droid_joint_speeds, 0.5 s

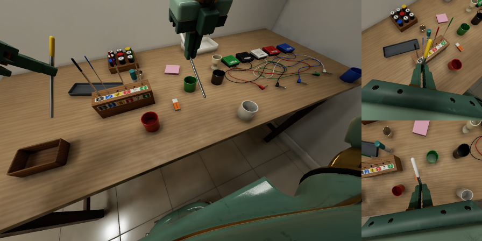R joints 143 43 -100 111 140 -107 99, 515 -176 1028, 26 1 -96, 3 -100 -1, 6. L joints 117 52 -71 117 117 -94 45, 557 160 1035, 49 -35 -80, -73 -67 -15, 7. Torso joints 170. Base. Camera 214 -27 1190, 53 -21 -82, -37 -93 0

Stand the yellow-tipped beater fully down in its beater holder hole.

[0.00, 0.00, 0.00, 0.00, 0.00, 0.00, 0.00, 1.00, -0.18, -0.14, 0.06, 0.33, -0.94, 0.40, 0.73, 1.00, 0.000, 0.000, 0.000, 0.000]
